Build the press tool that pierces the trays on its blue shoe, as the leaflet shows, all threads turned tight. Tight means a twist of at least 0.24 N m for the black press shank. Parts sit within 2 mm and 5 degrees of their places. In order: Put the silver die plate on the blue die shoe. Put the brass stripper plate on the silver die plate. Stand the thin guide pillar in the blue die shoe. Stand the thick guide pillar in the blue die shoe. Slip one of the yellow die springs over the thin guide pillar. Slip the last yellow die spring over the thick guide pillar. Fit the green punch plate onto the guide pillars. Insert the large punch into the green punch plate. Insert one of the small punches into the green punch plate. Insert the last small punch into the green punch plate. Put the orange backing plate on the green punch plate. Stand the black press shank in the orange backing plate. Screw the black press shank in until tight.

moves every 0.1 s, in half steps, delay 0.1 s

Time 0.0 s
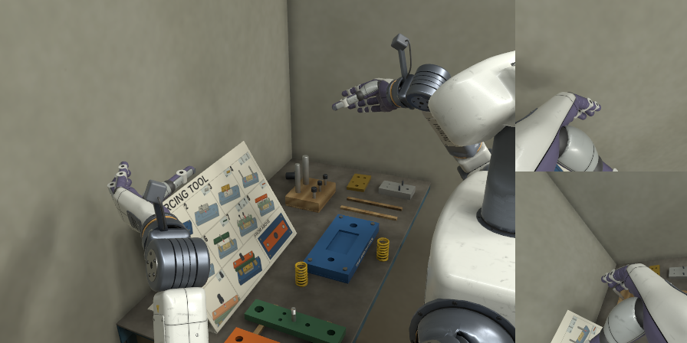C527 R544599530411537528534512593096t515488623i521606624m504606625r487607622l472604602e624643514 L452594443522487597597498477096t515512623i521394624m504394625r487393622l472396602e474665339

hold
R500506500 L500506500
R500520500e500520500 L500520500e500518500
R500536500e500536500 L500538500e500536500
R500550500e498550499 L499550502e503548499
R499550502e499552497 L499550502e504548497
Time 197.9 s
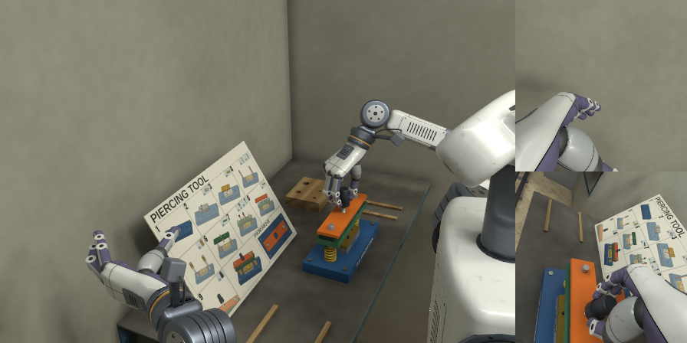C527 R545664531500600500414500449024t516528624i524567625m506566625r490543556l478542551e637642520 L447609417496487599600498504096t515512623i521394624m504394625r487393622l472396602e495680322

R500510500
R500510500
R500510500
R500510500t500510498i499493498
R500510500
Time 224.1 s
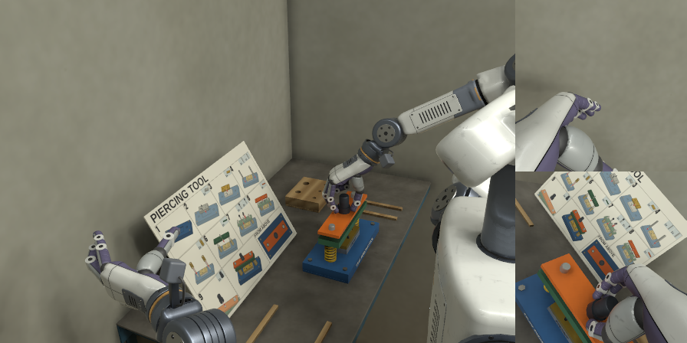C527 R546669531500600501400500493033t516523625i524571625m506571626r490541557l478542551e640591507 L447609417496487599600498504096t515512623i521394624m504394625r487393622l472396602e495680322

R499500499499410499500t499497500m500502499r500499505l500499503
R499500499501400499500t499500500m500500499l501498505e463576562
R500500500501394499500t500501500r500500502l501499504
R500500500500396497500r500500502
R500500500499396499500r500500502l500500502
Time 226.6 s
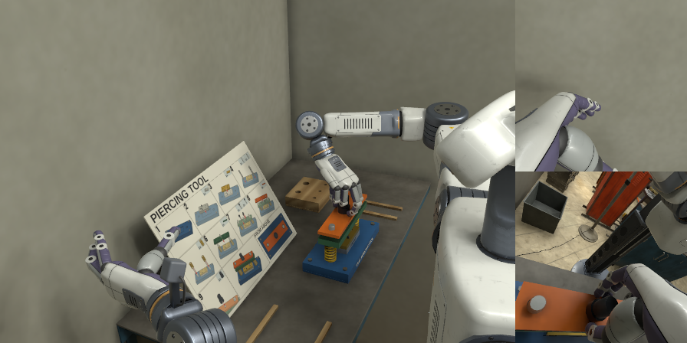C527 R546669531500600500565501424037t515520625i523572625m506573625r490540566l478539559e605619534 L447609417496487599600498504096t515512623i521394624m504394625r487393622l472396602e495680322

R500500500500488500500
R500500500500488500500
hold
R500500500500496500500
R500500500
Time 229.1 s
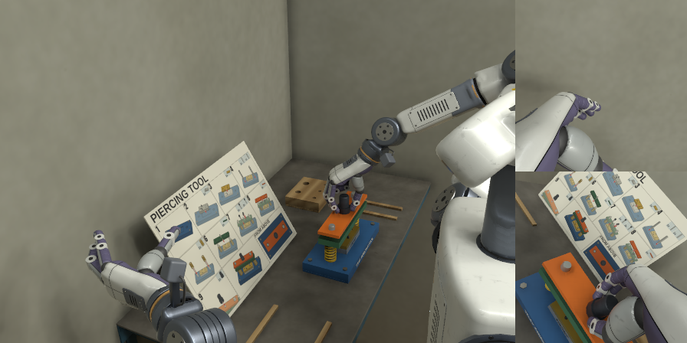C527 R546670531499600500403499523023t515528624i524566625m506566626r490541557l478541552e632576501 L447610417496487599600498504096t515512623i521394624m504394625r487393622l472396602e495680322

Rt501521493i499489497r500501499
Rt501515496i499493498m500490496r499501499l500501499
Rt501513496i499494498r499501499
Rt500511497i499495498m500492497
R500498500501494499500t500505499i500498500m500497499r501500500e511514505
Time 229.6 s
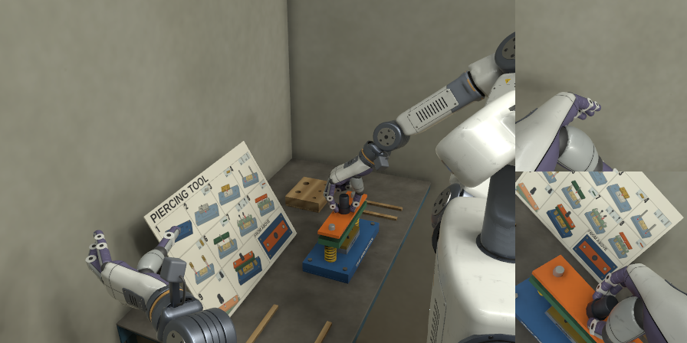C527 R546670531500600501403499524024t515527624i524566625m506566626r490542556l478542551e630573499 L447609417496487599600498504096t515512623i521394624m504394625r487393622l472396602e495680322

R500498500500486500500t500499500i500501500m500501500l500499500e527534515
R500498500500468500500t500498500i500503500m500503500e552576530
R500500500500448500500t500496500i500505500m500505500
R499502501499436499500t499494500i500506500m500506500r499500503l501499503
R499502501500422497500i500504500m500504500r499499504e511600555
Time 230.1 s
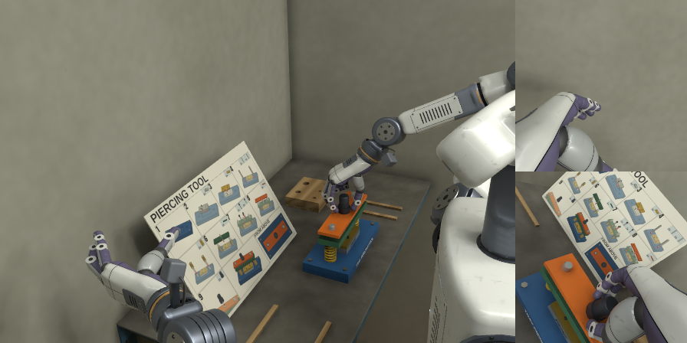C527 R546669531499600501400500492033t515523624i524571625m506571626r491542557l478541551e640592507 L447609417496487599600498504096t515512623i521394624m504394625r487393622l472396602e495680322

R497500500500408497500t500498500r500498508l501498506
R499500499500398500500l500500504
R501500499500396500500l500500502
R501500499500394497500r500500502l500500502
R500500500500396497500r500500502l501499503
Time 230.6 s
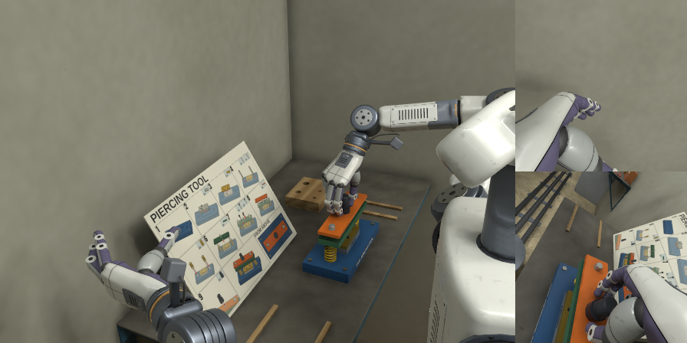C527 R546669531499600501442500419037t515521624i524573625m506573626r491540565l478540557e631612523 L447609417496487599600498504096t515512623i521394624m504394625r487393622l472396602e495680322

R500502500500396497500e419544550
R500502500500398497500
R500502500500398497500
R500502500501398499500
R500502500501426499500
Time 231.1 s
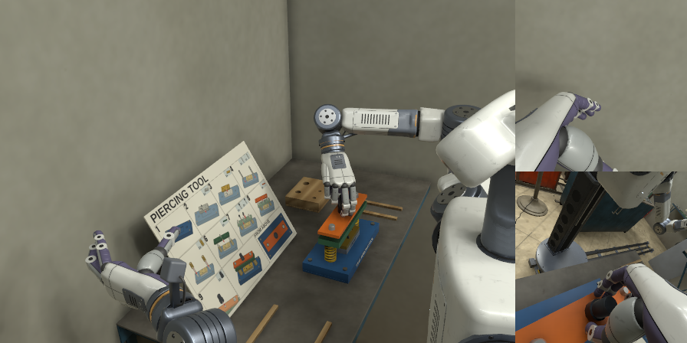C527 R545669531499600500536501407037t515521624i524573625m506573626r491540566l479539560e612624533 L447609417496487599600498504096t515512623i521394624m504394625r487393622l472396602e495680322

R500500500500460497500
R503500500500484497500
R503502500501490499500
R503502500501490499500e497490500 Le500500500
R500500500500488500500e494484497
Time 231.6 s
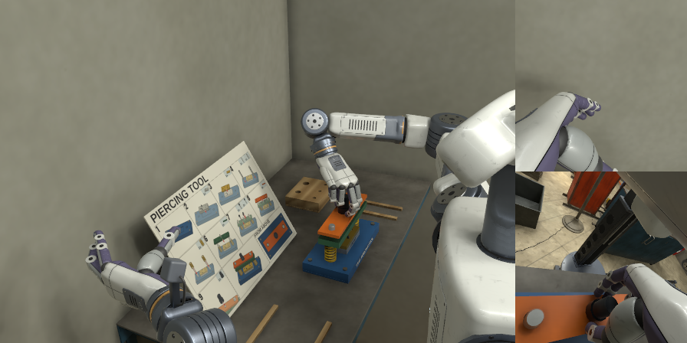C527 R546669531500600501550500413037t515521624i524573625m506573626r491540566l479539560e608626534 L447609417496487599600498504096t515512623i521394624m504394625r487393622l472396602e495680322

R500500500500488500500e494480500 Le500500497
R500500500500488500500e496480499
R500500500500490500500e492480500
R499500499500488500500e492482500
R499500499500488500500e494488500
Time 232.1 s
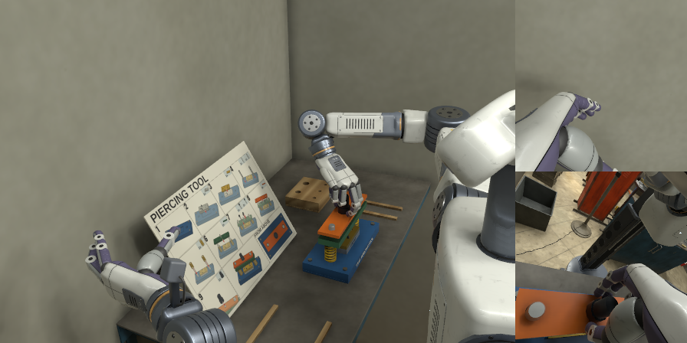C527 R546669531500600500559500419037t515521624i524573625m506573626r491540566l479539560e606621534 L447609417496487599600498504096t515512623i521394624m504394625r487393622l472396602e495679322

R500500500500488500500e497496500
R501498501500490500500e494492500
R500500500500490500500e494492500
R500500500500488500500e494490500
R500500500500488500500
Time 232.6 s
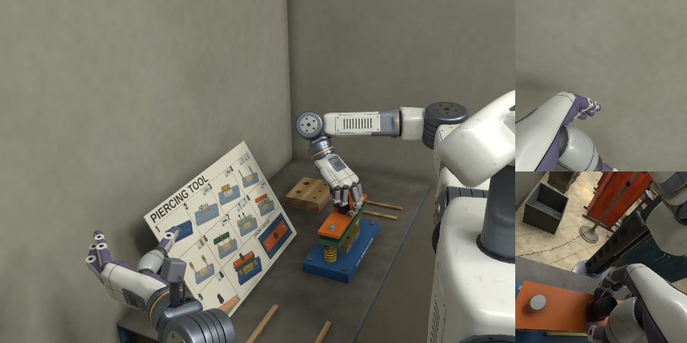C527 R546669531500600500566500425037t515521624i524573625m506573626r491540566l479539560e605620534 L447609417496487599600498504096t515512623i521394624m504394625r487393622l472396602e495679322

R500500500500488500500
R500502500500490500500
R500500500500492500500
hold
hold
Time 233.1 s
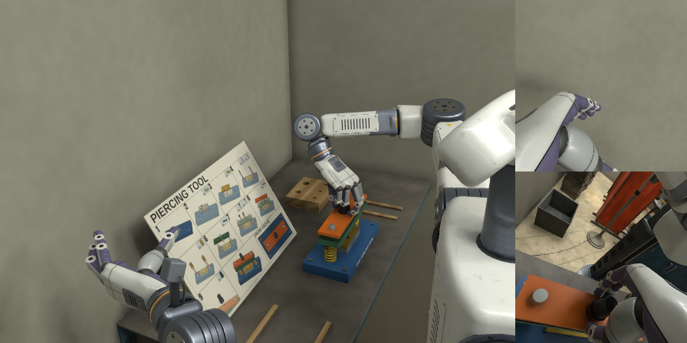C527 R546669531500600500572500430037t515521624i524573625m506573626r491540566l479539560e604618534 L447609417496487599600498504096t515512623i521394624m504394625r487393622l472396602e495679322

Rm500498499
R499500501500506500500t500510500i500490500m500494499e499490499
R499500501500516500500m500495500e500482497
R499500501500544500500t500504500i500496500m500496500e514452488
R500500500500572500500t500498500m500496500e526438481
R501500501501590501500t500502500i499498500m500499500
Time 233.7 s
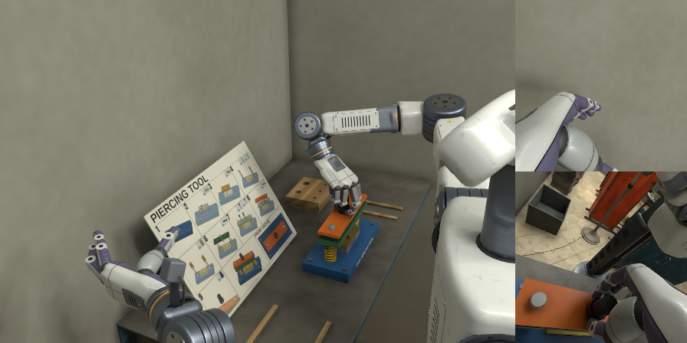C527 R545669531500600500556500417027t515526625i525567626m506568625r491540566l479539560e606609532 L447609417496487599600498504096t515512623i521394624m504394625r487393622l472396602e495679322

R501500501501596501500t501515496i498491498m500494498r499501498l500500499
R501500501499600501500t502524493i498487497m500490496r500500497l500500497
R501500501499602501500t503525491i498485495m500488495
R501500501501602501500t504520494i498487496m500491497r500500497l501500497e574476460
R501500499501602501500t505521493i498487496m499490496r500500497l501501497e588502460
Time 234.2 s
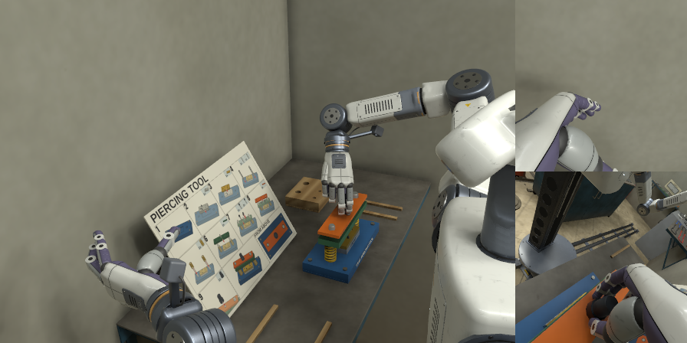C527 R546670531501600501463501407023t513529624i524566626m507566625r490540563l479539557e621597523 L447609417496487599600498504096t515512623i521394624m504394625r487393622l472396602e495679322

R501500499501602501500t505522493i497486496r500500497e585508457
R501500499500604500500t505520494i498488497m499492497r500500497l500500498e580496449
R501500499500602500500i498487496m500491497r500500497l500500498
R501500499501602501500t505522493i498486496l500500498e542448438
R501500499501600501500t505521493r499501498l500501498
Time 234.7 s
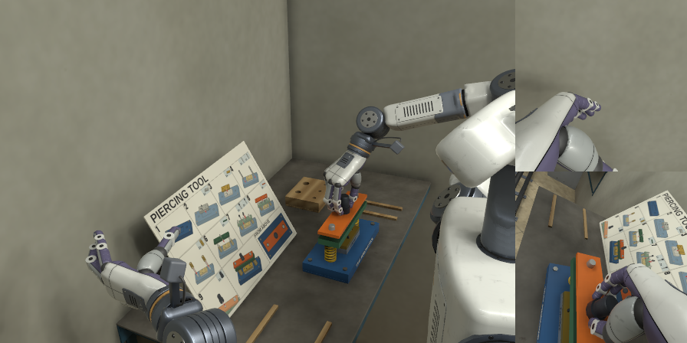C527 R546670531501600500404501472023t514529624i525566626m506566625r491540558l479540553e638593510 L447609417496487599600498504096t515512623i521394624m504394625r487393622l472396602e495679322

R501500499501598501500t504520494i498487496m500492497
R500500497501578501500t504519494r500501499l500501499
R497500497501540499500t504518495r500501499l500501499
R499500499t504517495i497488496
R500500500500500500500m500493497r500501499
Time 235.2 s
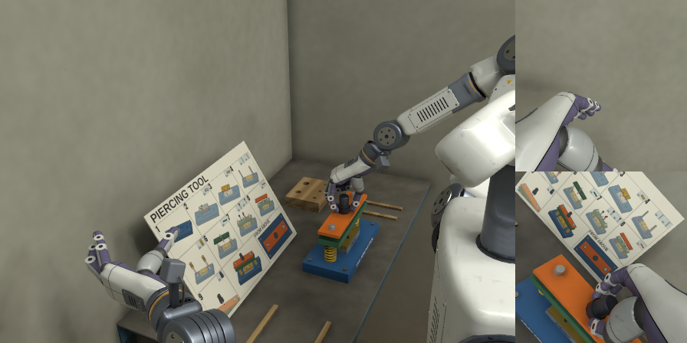C527 R546670531500600500403500525023t514528624i525566626m506566625r490541557l478541551e630573499 L447610417496487599600498504096t515512623i521394624m504394625r487393622l472396602e495679322

Rt505515496i498490497m500494498r500501499
Rt504512497i498491498m500496499
Rt503510497i499492498m500497499
R499500499500494500500t501504499i499497499m500499499
R499500499500486500500t500499500i500501500m500501500e526534514
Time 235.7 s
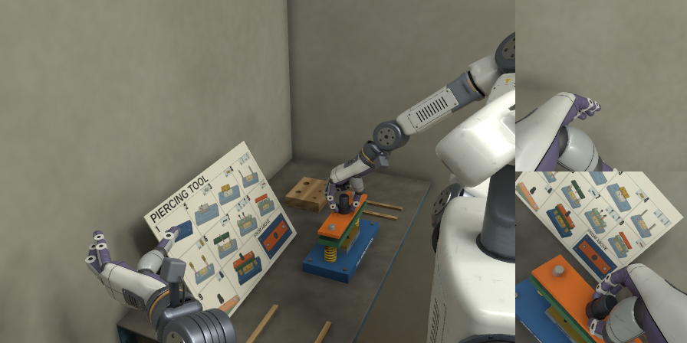C527 R546670531500600500403499525024t515528624i524567626m506566625r490542556l478541551e630573500 L447609417496487599600498504096t515512623i521394624m504394625r487393622l472396602e495679322

R499500499500468500500t500498500i500503500m500503500e552576530
R500500500501448499500t500496500i500505500m500505500
R500500500501434499500t500494500i500506500m500507500r500499502l501498502
R499500501500420497500i500504500m500504500r500498506l500498505
R499500501499408499500t500498500i500501500r500499505l500499504e487590560
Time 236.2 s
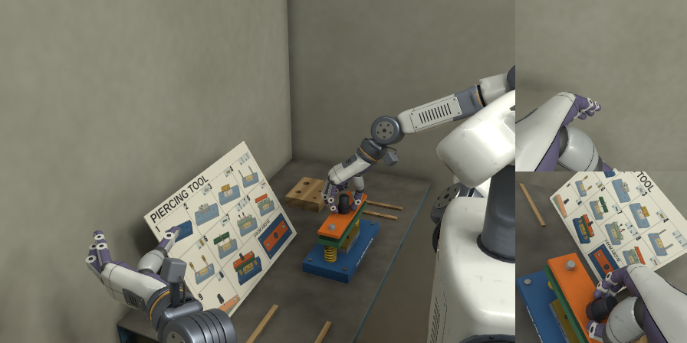C527 R546669531500600501403500477037t515521624i524573626m506573625r490541558l479540553e641597510 L447609417496487599600498504096t515512623i521394624m504394625r487393622l472396602e495679322

R500500500499400499500l500499503
R500500500500396500500r500500502l500501503
R500500500501398499500r500500502
R500502500500398497500r500500502l500500503
R500502500500396497500r500500502
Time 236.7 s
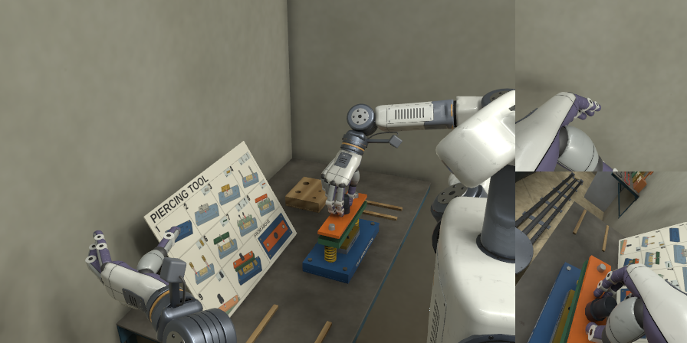C527 R546669531499600501449500414037t515521624i524573626m506573625r490541563l478540557e628614525 L447609417496487599600498504096t515512623i521394624m504394625r487393622l472396602e495679322

R500502500500396497500r500500502
R500502500500398497500r500500502
R501500499500400497500l501500501
R500500500501424499500
R500500500501460499500
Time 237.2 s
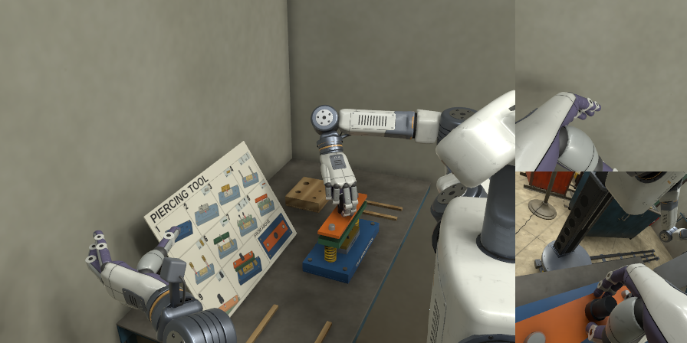C527 R545669531499600500540500408037t515521624i524573626m506573625r490540566l479539560e610626533 L447609417496487599600498504096t515512623i521394624m504394625r487393622l472396602e495679322

R503502500501484499500
R503502500501490499500
R501500501501490499500e494492500 Le500500500
R500500500501488499500e493486499
R500502500500488500500e494478500 Le501498499
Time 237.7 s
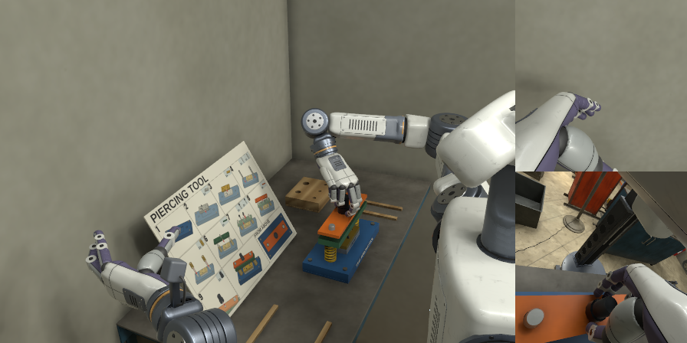C527 R546669531500600501550501413037t515521624i524573626m506573625r490541566l479539560e607626534 L447609417496487599600498504096t515512623i521394624m504394625r487393622l472396602e495679322

R500500500500488500500e494478500 Le500498497
R500500500500490500500e494478500 Le499504504
R500500500500488500500e492484500
R500500500500488500500e494490500
R500500500500488500500e494492500
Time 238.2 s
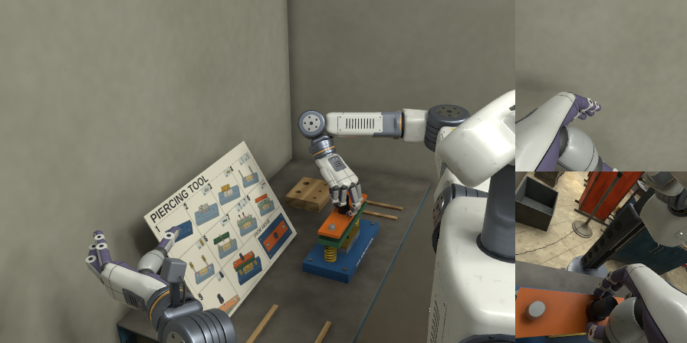C527 R546669531500600501560501420037t515521624i524573626m506573625r490541566l479539560e606621534 L447609417496487599600498504096t515512623i521394624m504394625r487393622l472396602e495680322

R500500500500490500500e494492500
R500500500500490500500e494492500
R500500500500488500500e494490500
R500500500500488500500
R500500500500488500500
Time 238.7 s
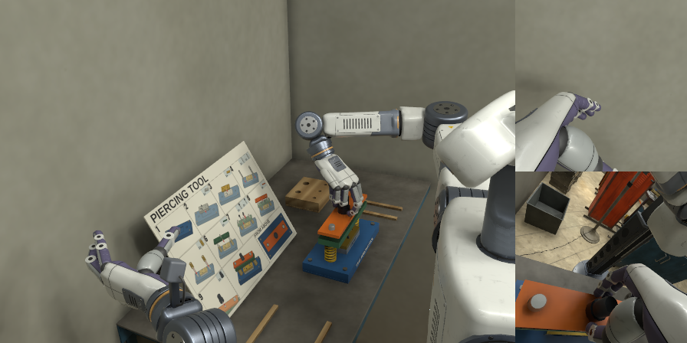C527 R546669531500600501567501426037t515521624i524573626m506573625r490541566l479539560e605619534 L447609417496487599600498504096t515512623i521394624m504394625r487393622l472396602e495680322

R500500500500490500500
R500500500500492500500
hold
hold
R499500501500506500500t500505500i500494500m500493500e499490499
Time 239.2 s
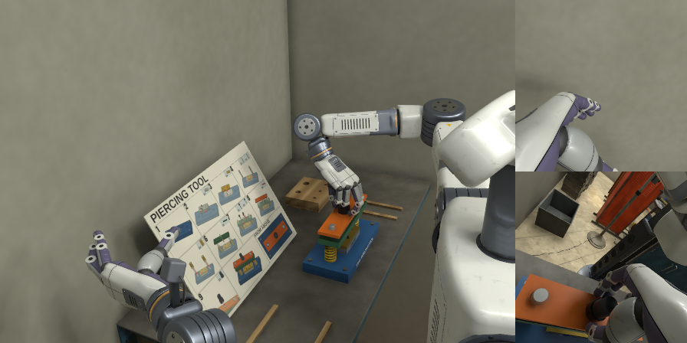C527 R546669531500600501572501430037t515521624i524573626m506573625r490541566l479539560e604618534 L447609417496487599600498504096t515512623i521394624m504394625r487393622l472396602e495680322

R497500500500516500500m500490500e500482497
R497500500500544500500i500493500m500495500e511450488
R500500500500572500500t500504500i500497500m500501500e526436481
R503498503500590500500t500504500i499499499
R503500503499594501500t501500500i499496499m500499500
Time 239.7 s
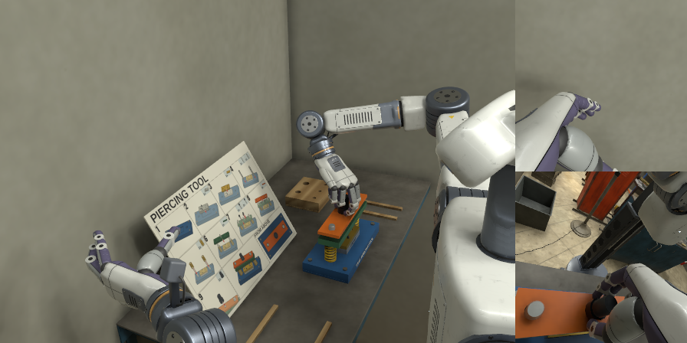C527 R545669531500600501534501406027t513526624i524567626m506569625r490541566l479539560e608607531 L447609417496487599600498504096t515512623i521394624m504394625r487393622l472396602e495680322

R501500501500600503500t503513497i499491498m500492498r500500499l500500498
R503498500501604501500t505524492i498485496m499487495r500500497e560446458
R501498501501602501500t504527491i498485496m499487495l500500497e574476460
R501498501500602500500t504527490i497485495m499487495r500500497e585500460
R500498500500602503500t504527490i497484495m500486495r500500497l501501498e587504456
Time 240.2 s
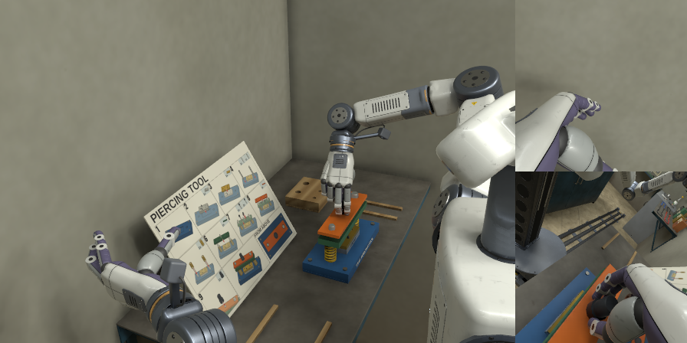C527 R546670531501600501456501410023t515528624i524565626m506566625r490540563l479539557e625598521 L447609417496487599600498504096t515512623i521394624m504394625r487393622l472396602e495680322

R500498500501604501500t503523493i498486496m500488496l501501498e582498449
R500498500501606501500t503523492r500500497l501501498
R500500500501604501500t502521493l500500498e542448438
R501498499501600501500t502519494i497488496m500490496r499500497l500500498
R501498499501596501500t502516495i497490497m500491497l500500498
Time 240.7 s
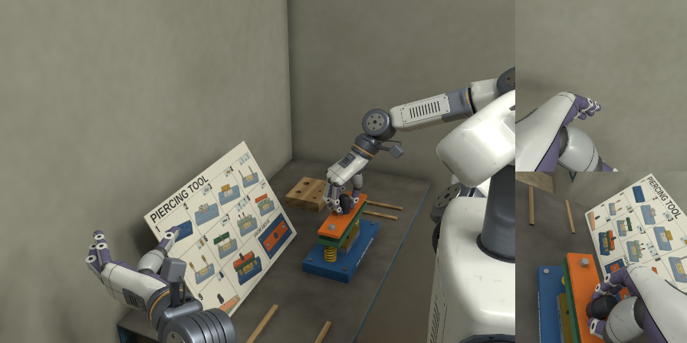C527 R546670531500600500402500481023t514528624i525565626m506566625r491540559l479540554e638589507 L447609417496487599600498504096t515512623i521394624m504394625r487393622l472396602e495680322

R500498500500578500500t502510497i498493498m500494498r500501498l500500498
R499498499500542500500t502511497i498492498l500501498
Rt502513497i498490498m499492497
Rt502512497i499492498m500493497r499501499l500501499
hold
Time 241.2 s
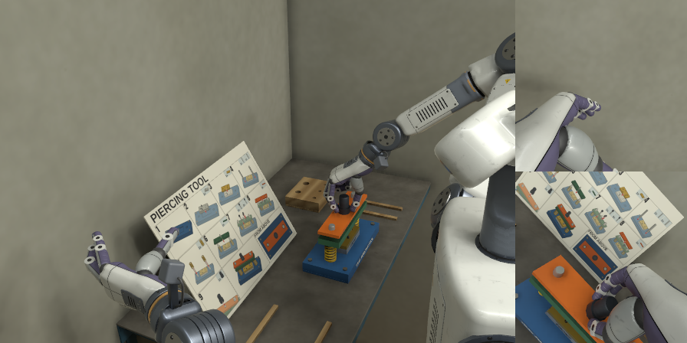C527 R546670531499600500403499525024t514527624i524565626m506566626r490541557l478541551e630573500 L447609417496487599600498504096t515512623i521394624m504394625r487393622l472396602e495680322

R500498500501500499500t502514496r499501499
Rr500501499 Li499500500m500505500r500501500
Li497500500m500529496r500518501l500505503
Li496500500m501553477r501547490l503533506
Li495500500m502552460r502562461l507560489
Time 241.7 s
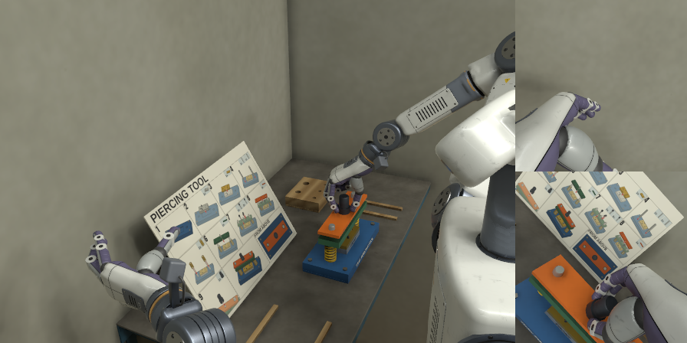C527 R546670531500600500403500525024t515527624i525565626m507566625r490543556l478542551e630573499 L447609417496487599600498504093t515512623i519394624m504413624r488405623l472399604e495680322

Lm502531456r502544450l507557460
Lm501511471r502518457l502529455
hold
Ll500499489
Lr500500498l501500495
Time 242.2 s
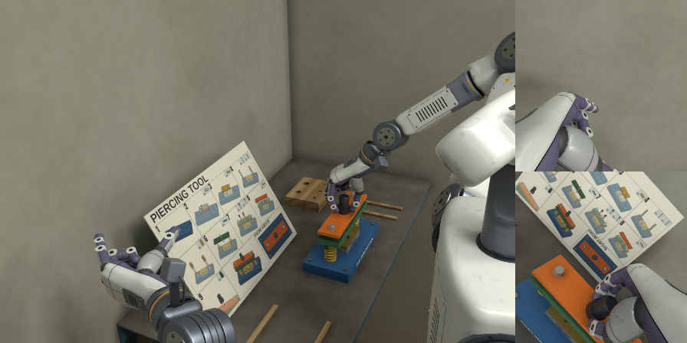C527 R546670531500600501403500525024t515527624i525565626m507566625r490543556l478542551e630573499 L447609417496487599600498504071t515512623i515395624m506457575r490460567l478461563e495680322

Rt502513497
hold
Rt502512497m499494498 Lt500499501i500502501
R500498500500496500500t501506499i499497499m500497499 L506504506500502500500t500488502i500516502
R500498500500490500500t500500499i500501500m500501500e520526511 L514510514497504500500t500488501
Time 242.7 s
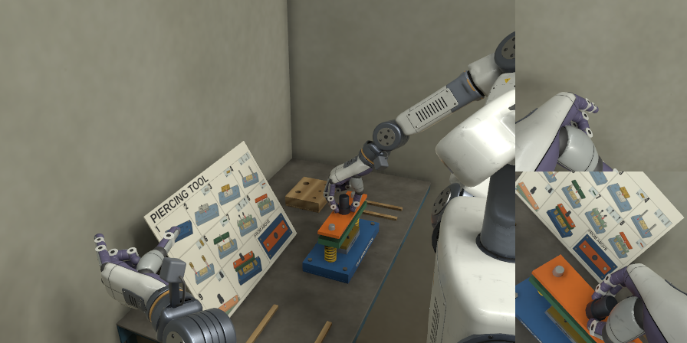C527 R546670531500600501403500523025t515526624i524565626m506566625r490543556l478542551e630573500 L447610418497487599600498503061t515507624i515405626m506457574r490460566l479461559e495680322

R500500500500474500500t500498500i500503500m500503500e546564524 L523518525494506500500t500487501
R500500500500454500500t500496500i500504500m500505500 L529524533492510500500
R499500501500442500500t500494500i500508500m500506500r500499502l500499502 L535528539492512500500
R499500501500428500500t500495500i500506500m500504500r500499503l500499503 L541532547490512502500t500503499
R500502500500414497500t500498500r500498507l501497504 L549542558489516500500t500499500i500509500m500500499r500500499l500500499
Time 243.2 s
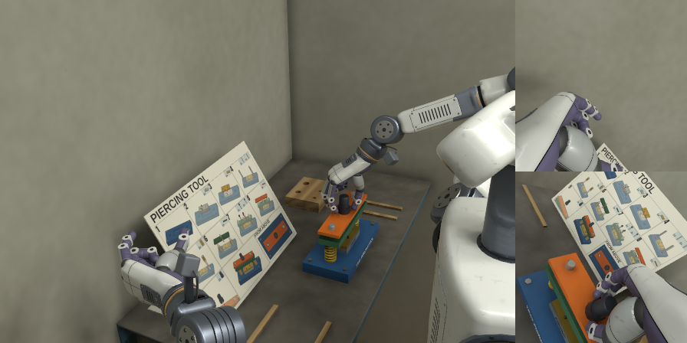C527 R546669531499600501403500475038t515520624i525573626m506573625r490541558l478541553e641595509 L457617427506495600600498494049t515498625i515411626m506457574r490460566l479461559e496681325

R499500499500402497500i499500499r500499506l501499505e467578563 L558550567486518500500t500499500i500500499m501500500r499500500l501500500
R500500500499398499500t500501500 L562554571484520502500t500494500i500506500m500500499r500500499l500500499
R500500500499396499500r500500502l500500503 L562554571485520505500t500499499i500495500m500500501r500500501l500500501
R500500500500398500500r500500502 L562552571486520503500e496502527
R500500500501396499500r500500502l500500502 L562552571486520503500e495500531
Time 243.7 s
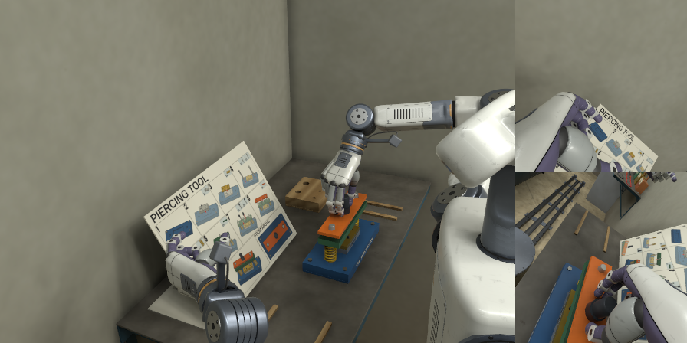C527 R546669531499600501459500409037t515521624i524573625m506573625r490540564l478539558e629613524 L473631446523507597597498477046t515495624i515411626m506457575r490460566l479461560e496684332

R500502500500396497500r500500502 L562550571485520505500e497500535
R500502500500396497500 L564552572485520505500e499502541
R500502500500396497500 L564552572486520506500m500500499
R500502500501414499500 L554544560487518505500
R500502500501446499500 L533526535
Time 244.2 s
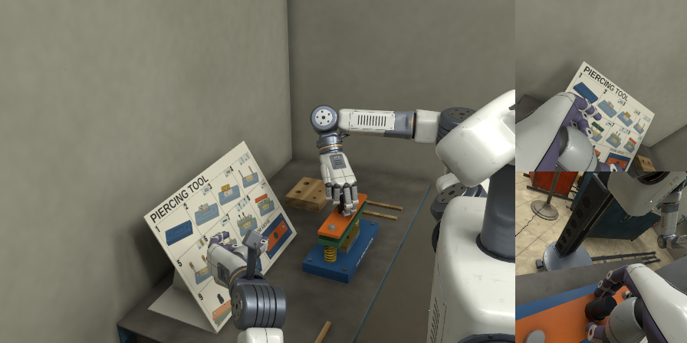C527 R545669531499600500540500409037t515521624i524573625m506573625r490540566l478539559e610625533 L489644462538520590592499461047t515495624i515411626m506457574r490460567l479461560e496684342

R503500500503476497500 L514510514496504502500
R504500498501488499500 L509504505
R501500499501490499500e494494500 L507504507499502501500e499500504
R500502500501490499500 L506506508499502501500
R500502500500488497500e493484502 L506506508499502501500e500500506
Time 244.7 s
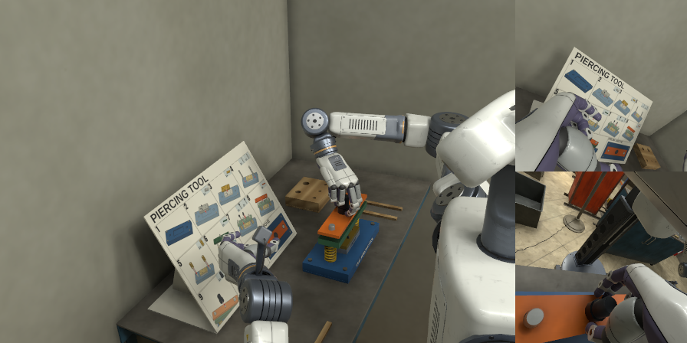C527 R546670531500600501550501413037t515521624i524573625m506573625r490540566l478539559e608626534 L491646464539522589592499460047t515495624i515411626m506457574r490460567l479461560e496684344

R500500500500488500500e494478500 L506506508499502501500e499498504
R500500500500488500500e496472499 L507506507497502500500
R499500499500488500500e492480500 L507504507
R500498500500488500500e494488500 L506506508500502500500
R500500500500488500500e494492500 L506506508500504500500
